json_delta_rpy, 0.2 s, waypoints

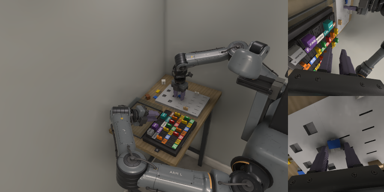R 595 -272 33, 0 -1 -100, -100 6 0, 42. L 537 44 145, -33 -82 -47, -18 -44 88, 22. Base. Camera 21 652 948, 53 -55 -64, -76 -65 -7

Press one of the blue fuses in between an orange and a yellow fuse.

{"right": {"grip": 0.26}}
